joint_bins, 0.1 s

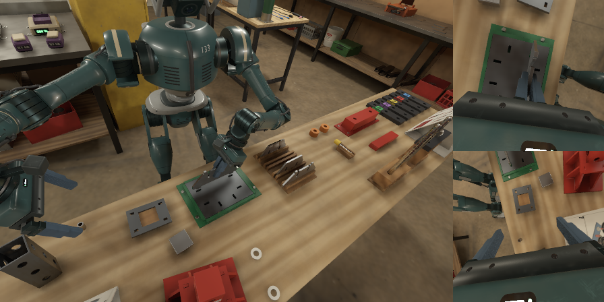R joints 83 51 -53 57 -81 113 -82, 527 -377 211, -5 48 -87, 100 8 -1, 110. L joints 54 20 -52 104 -114 91 -15, 445 -10 74, 7 -45 -89, -99 -16 0, 6. Torso joints 323. Base. Camera 851 -211 651, -60 34 -72, 40 91 10

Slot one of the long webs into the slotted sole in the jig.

128 128 128 128 128 128 128 255 127 128 127 128 127 127 127 0 128 128 128 128
